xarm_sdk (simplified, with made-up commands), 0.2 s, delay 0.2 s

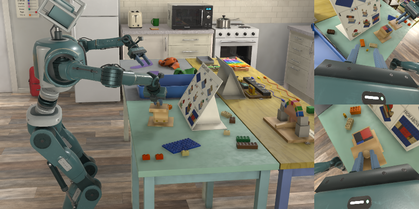R 513 -148 140, 30 57 -76, 88 -47 0, 20. L 529 288 250, 42 -71 -56, -86 -51 0, 42. Base. Camera 83 -2049 797, 21 92 -32, 98 -22 1
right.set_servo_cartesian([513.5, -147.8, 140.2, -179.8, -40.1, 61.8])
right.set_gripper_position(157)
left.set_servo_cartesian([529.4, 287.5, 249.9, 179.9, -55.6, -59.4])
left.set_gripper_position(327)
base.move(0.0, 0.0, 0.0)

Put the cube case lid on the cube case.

right.set_servo_cartesian([539.5, -99.9, 143.2, -175.5, -35.3, 59.6])
right.set_gripper_position(96)
left.set_servo_cartesian([529.3, 287.6, 250.0, 179.9, -55.6, -59.4])
base.move(0.2, -0.1, 0.0)
